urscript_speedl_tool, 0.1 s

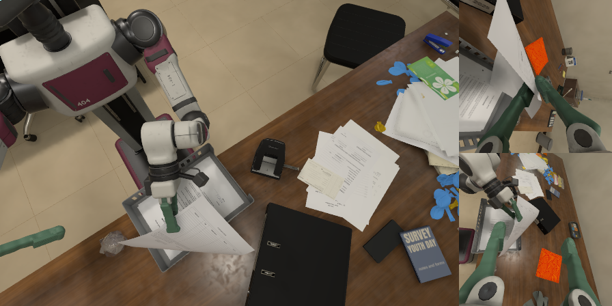R -260 383 -41, 78 61 17, 36 -21 -91, 100. L -138 577 36, 8 57 -82, 5 -82 -57, 1. Camera 828, -1 94 35, 100 1 0

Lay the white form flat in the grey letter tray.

speedl(in_tool([0.000, 0.000, 0.000, 0.00, 0.00, 0.00]), a=5) # right
rq_move(0) # right
speedl(in_tool([0.000, -0.128, -0.018, 0.09, 0.01, 0.01]), a=5) # left
rq_move(255) # left
